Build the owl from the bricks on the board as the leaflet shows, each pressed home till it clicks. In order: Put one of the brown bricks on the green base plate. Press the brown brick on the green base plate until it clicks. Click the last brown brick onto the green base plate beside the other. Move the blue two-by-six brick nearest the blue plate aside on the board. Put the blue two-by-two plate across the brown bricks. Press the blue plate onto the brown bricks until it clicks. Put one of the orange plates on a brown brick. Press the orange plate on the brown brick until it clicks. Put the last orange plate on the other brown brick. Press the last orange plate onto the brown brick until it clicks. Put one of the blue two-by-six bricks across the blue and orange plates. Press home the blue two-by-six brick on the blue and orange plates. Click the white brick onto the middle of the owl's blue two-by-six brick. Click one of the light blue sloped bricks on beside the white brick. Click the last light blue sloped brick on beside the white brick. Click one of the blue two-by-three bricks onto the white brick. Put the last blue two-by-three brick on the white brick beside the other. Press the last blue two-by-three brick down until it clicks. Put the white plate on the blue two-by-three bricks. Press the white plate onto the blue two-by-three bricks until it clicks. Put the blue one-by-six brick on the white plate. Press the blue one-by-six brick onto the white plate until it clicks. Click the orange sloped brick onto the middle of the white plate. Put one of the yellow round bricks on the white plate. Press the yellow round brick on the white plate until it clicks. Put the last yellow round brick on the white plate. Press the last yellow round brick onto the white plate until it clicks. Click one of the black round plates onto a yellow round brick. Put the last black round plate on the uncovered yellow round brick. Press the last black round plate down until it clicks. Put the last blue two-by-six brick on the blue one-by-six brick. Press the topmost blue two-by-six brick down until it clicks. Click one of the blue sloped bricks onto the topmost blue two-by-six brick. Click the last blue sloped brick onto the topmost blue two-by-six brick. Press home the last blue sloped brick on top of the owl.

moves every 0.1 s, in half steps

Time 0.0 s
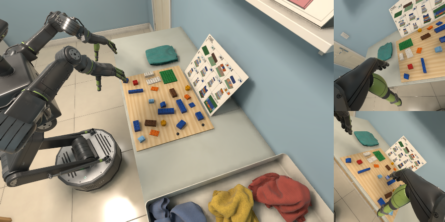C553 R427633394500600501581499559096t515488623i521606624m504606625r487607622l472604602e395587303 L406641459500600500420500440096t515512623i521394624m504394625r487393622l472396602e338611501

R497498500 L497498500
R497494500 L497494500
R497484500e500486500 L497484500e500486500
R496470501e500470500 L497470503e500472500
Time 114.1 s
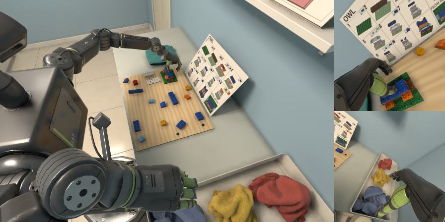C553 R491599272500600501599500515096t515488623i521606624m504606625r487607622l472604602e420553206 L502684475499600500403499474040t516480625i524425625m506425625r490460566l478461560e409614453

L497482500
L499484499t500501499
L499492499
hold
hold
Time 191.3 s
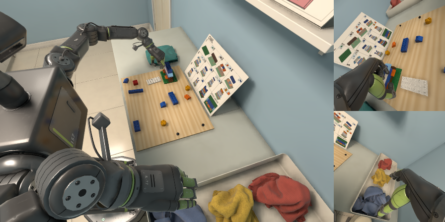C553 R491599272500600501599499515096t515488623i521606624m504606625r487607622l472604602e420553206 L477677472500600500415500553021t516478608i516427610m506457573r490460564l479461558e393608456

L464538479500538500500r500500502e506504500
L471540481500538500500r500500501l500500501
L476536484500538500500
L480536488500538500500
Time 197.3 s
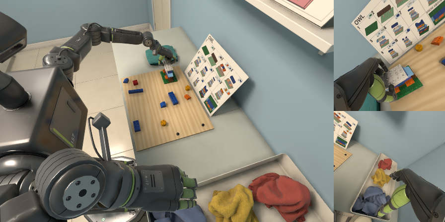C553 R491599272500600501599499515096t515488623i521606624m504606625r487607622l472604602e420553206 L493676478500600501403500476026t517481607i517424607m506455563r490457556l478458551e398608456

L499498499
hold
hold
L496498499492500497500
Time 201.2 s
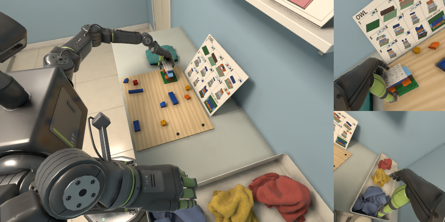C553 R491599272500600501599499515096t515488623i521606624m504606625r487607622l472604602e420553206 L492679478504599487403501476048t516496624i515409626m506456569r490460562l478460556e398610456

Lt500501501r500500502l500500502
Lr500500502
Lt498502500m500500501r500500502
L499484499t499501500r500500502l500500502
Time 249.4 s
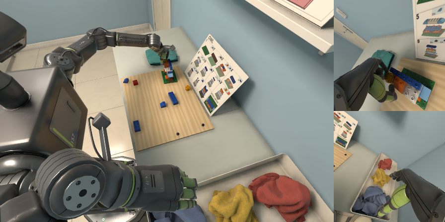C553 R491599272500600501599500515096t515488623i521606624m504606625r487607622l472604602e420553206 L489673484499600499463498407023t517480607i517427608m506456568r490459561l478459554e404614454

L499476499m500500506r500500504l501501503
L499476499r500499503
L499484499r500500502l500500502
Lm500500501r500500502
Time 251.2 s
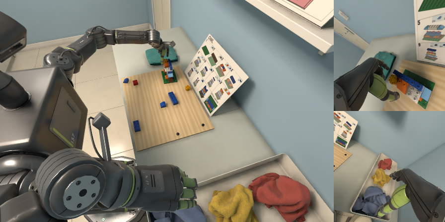C553 R491599272500600501599500515096t515488623i521606624m504606625r487607622l472604602e420553206 L489667485500600499463499407050t515498625i515409626m506456574r490459566l479461559e403612455

L501468504504500499500
L509476521511500495500
L518486536520500492500
L520496539521500491500
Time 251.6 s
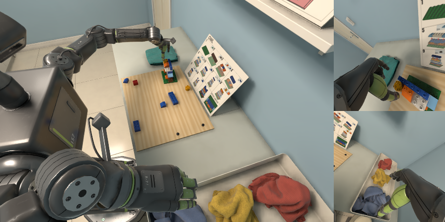C553 R491599272500600501599499515096t515488623i521606624m504606625r487607622l472604602e420553206 L492663490503600507463507407050t515498625i515409626m506456574r490459566l479461559e404612455

L516500531520500492500
L508500517
L501498504504500499500
hold
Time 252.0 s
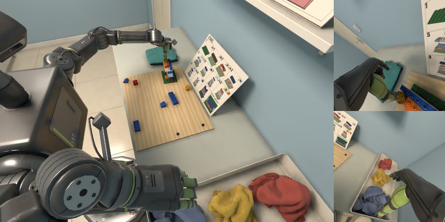C553 R491599272500600501599500515096t515488623i521606624m504606625r487607622l472604602e420553206 L494663495506599516464517408050t515497625i515409626m506456574r490459566l479461559e406614454

hold
hold
hold
L497506500
L497516500
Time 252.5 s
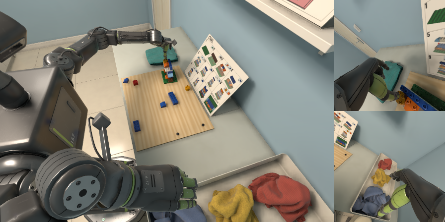C553 R491599272500600501599500515096t515488623i521606624m504606625r487607622l472604602e420553206 L494663495506599516464517408050t515497625i515409626m506456574r490459566l479461559e406614454

L497522497
L497522497e503500500
L497524497
L499526499t500501500
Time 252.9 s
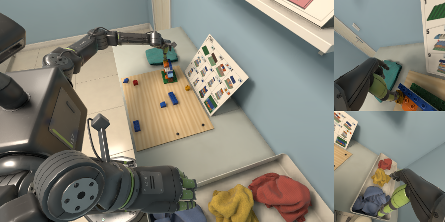C553 R491599272500600501599499515096t515488623i521606624m504606625r487607622l472604602e420553206 L494667495507599516464517408049t515497624i515409626m506456574r490459566l479461559e406614454

L499532499
L497538500t501502500
L499540501
L499538501t502503500
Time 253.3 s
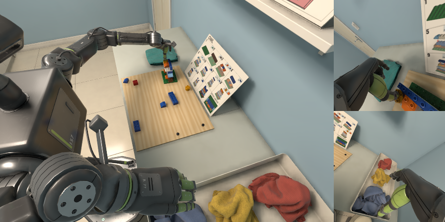C553 R490599271501600501599499515096t515488623i521606624m504606625r487607622l472604602e420553206 L494667494508599514464516408048t514495624i515409626m506456574r490459566l479461559e406614454

L499522501t502504500
L500508503
L501500501t501506500
L500494500
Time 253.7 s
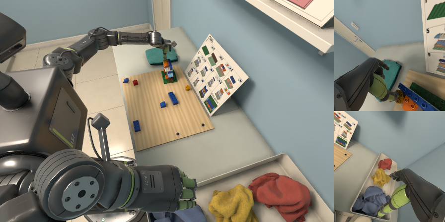C553 R491599272500600501599499515096t515488623i521606624m504606625r487607622l472604602e420553206 L494667495506599514464515408049t515497624i515409626m506456574r490459566l479461559e406614454

L499484499
L497478497t500502500
L497482497t499498500
hold
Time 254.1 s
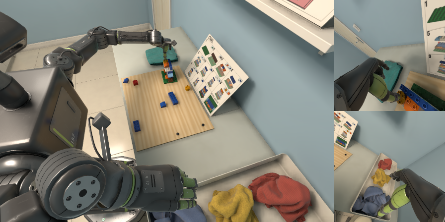C553 R491599272500600501599500515096t515488623i521606624m504606625r487607622l472604602e420553206 L494664495506599516464517408053t516500624i515409626m506456574r490459566l479461559e406613454

L499496499
hold
L500496497t500497499i500503497
L502488493500502500500t501491494i500511485
L504482487500508500500t501487484i501512482
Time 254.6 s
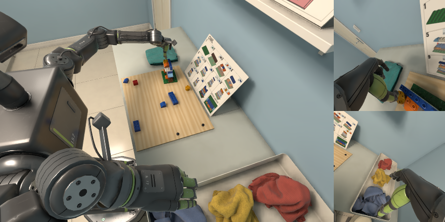C553 R491599272500600501599500515096t515488623i521606624m504606625r487607622l472604602e420553206 L495663494506599516462517409039t516491621i515419616m506456574r490459566l479461559e406613454

L512484478500520503500t500490484i501510487
L519492465500530506500t500492489i501503495
L526500455498534507500t500497496i500503499
L531504448498536507500t500498499
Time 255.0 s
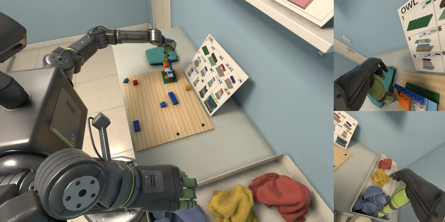C553 R491599272500600501599499515096t515488623i521606624m504606625r487607622l472604602e420553206 L499662488505599514445515418027t516482607i516424607m506456574r490459566l479461559e406613454

L535508441501536507500t500499500i501504500m500500499
L537512440501536507500i500501500m500501500
L538516439501536507500t500499500i500499500
L535518441503534506500m500500501
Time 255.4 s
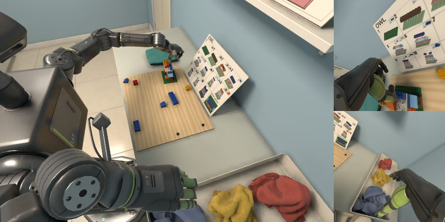C553 R491599272500600501599500515096t515488623i521606624m504606625r487607622l472604602e420553206 L507665475503599514424511436024t516481607i517426607m506457574r490459566l479461559e410615453

L534522440503536506500e523508492
L534524440503536506500e527508491
L534526443503536506500e529510489
L532530444503536506500
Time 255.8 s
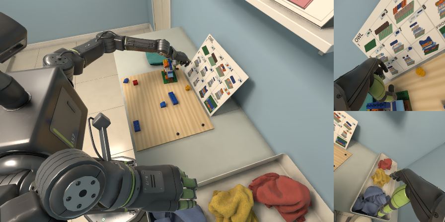C553 R491599272500600501599500515096t515488623i521606624m504606625r487607622l472604602e420553206 L516672461502599515408508463024t516480607i517425607m506456575r490459566l479461559e416617451

L532532447504534504500
L531538448504534504500
L526542452504536504500
L522544459504536504500
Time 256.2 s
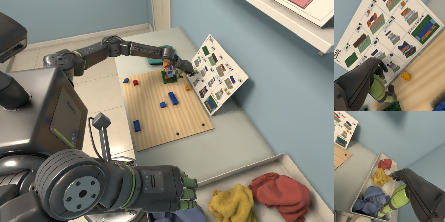C553 R491599272500600501599499515096t515488623i521606624m504606625r487607622l472604602e420553206 L523681450503598518401505489024t516480607i517425607m506456575r490459566l479461559e422621447

L516542468506536503500
L512540478507536504500
L506534486506536503500
L503528489507534502500
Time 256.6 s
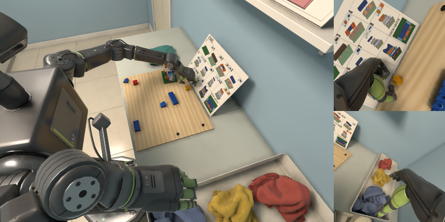C553 R491599272500600501599499515096t515488623i521606624m504606625r487607622l472604602e420553206 L526690446505598521401502516024t516480607i517425607m506456575r490459566l479461559e426624444

L499522496506528500500
L499516499503520500500
L499508499503510500500
hold
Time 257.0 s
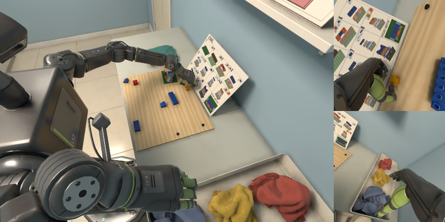C553 R491599272500600501599499515096t515488623i521606624m504606625r487607622l472604602e420553206 L526693445507597523404500529024t516480607i517425607m506456575r490459566l479461559e427626443

hold
hold
L497506503
L497514503499498501500
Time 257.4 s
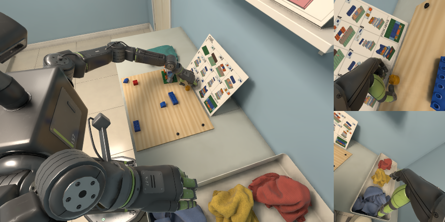C553 R491599272500600501599499515096t515488623i521606624m504606625r487607622l472604602e420553206 L526695446507597523404500528024t516480607i517425607m506456575r490459566l479461559e427626443

L497518500
L497516500
L497512500
L499508499
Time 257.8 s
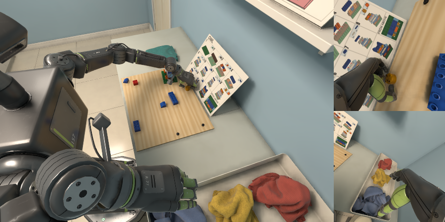C553 R491599272500600501599500515096t515488623i521606624m504606625r487607622l472604602e420553206 L525698446506597523404500528024t516480607i517425607m506456575r490459566l479461559e428628442

hold
hold
hold
Lt501496500i501505500
hold
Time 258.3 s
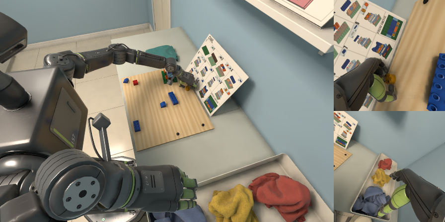C553 R491599272500600501599500515096t515488623i521606624m504606625r487607622l472604602e420553206 L525699446506597523404500528021t517479607i517428607m506456575r490459566l479461559e428628442

Li500505500
Li500505501
Lt500498500i500505501
Lt500497500i501505500
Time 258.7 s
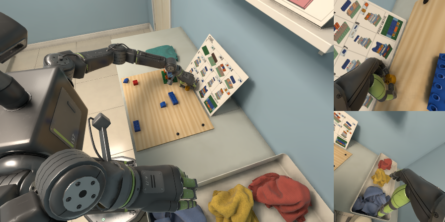C553 R491599272500600501599499515096t515488623i521606624m504606625r487607622l472604602e420553206 L526698446506597523404500528017t517477607i517433608m506456575r490459566l479461559e428628442

Lt500499499i501502498m500500499
Lt500496498i501505497m500500497r500500498l500499498
Lt500492497i501508496r500500497l501500497
Lm500500497l501500497
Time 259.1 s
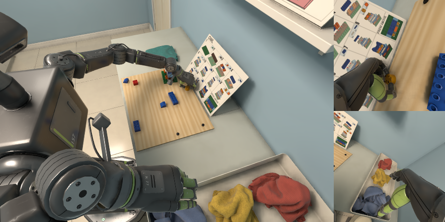C553 R491599272500600501599500515096t515488623i521606624m504606625r487607622l472604602e420553206 L525698446506597523404500528015t517475607i517433608m506456572r490459564l479461557e428628442

Lt501490497i502510496m500500497r500500497l501500497
Lt500494498i501508497m500500497r500500497
L497488500t500496498i501506498m500500497l500500498
L497472500m500500497r500500497l500500498
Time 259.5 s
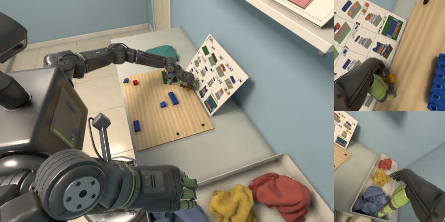C553 R491599272500600501599500515096t515488623i521606624m504606625r487607622l472604602e420553206 L525697446506597523404500528015t517475607i517433608m506456568r490460561l479461554e428628442

L490450498501506499500m500500497l500499498e487472518
L475434497501516501500m500500497r500499497
L455422502500522500500
L435420507500526500500m500499498l500499499
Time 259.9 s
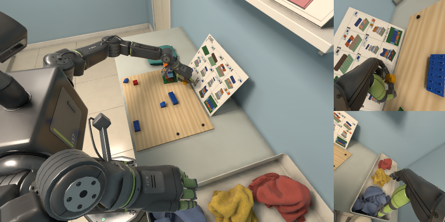C553 R491599272500600501599500515096t515488623i521606624m504606625r487607622l472604602e420553206 L519683446510597522408500539015t517475607i517433608m506456565r490459558l479460552e421621448

L420422518500528500500t500495498i501507497r500499499
L416430531499530501500t500494498i501508497l500499499
L417442546499530501500t500493497i501509496m500500499r500499499
L424454559499528501500t500492497i501510496
